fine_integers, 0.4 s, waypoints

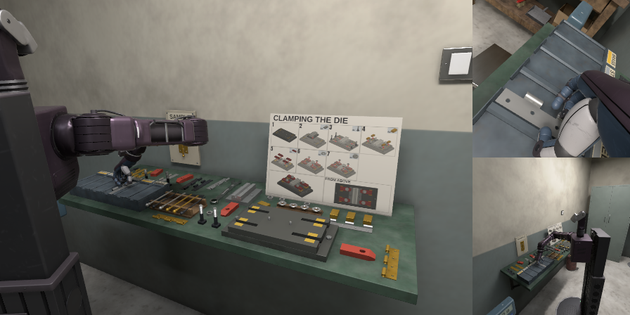R 417 -64 49, -24 -2 -97, 48 86 -14, 16, tips 14 20 91, 14 59 92, 5 37 62, -8 34 53, -18 33 49. Base. Camera -653 -511 469, 96 1 -29, -1 -100 -5
41744,-6432,4866,-7558,-28066,1260,1551,1387,1978,9087,1418,5884,9187,477,3694,6180,-840,3381,5343,-1833,3250,4930,0,0,0

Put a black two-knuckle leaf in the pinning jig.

45913,-20587,6389,-7905,-29077,733,1544,1348,1966,9094,1378,5940,9223,472,3700,6195,-839,3379,5524,-1819,3249,4955,-19,-17,-1
